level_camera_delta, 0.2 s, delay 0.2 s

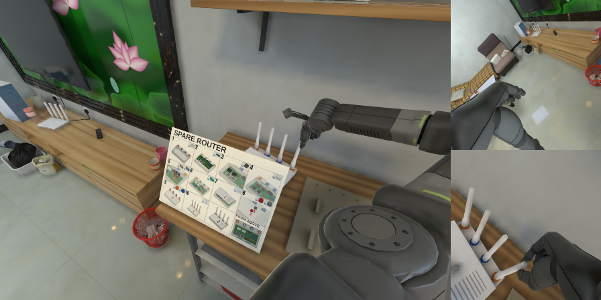R 313 459 570, 1 100 2, 34 -2 94, 2, tips 14 33 124, 17 56 126, 6 45 69, -10 42 62, -21 41 56. L -511 212 -121, 0 100 0, 76 0 -65, 96, tips 15 12 123, 21 -106 124, 4 -106 125, -13 -107 122, -28 -104 102. Base. Head -39 40. Camera 638, 1 66 75, 100 -1 0

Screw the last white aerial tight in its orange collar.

R499500500500500500503t492499500i509501500m500500499l500500500 L499500500500500500500 B500500500
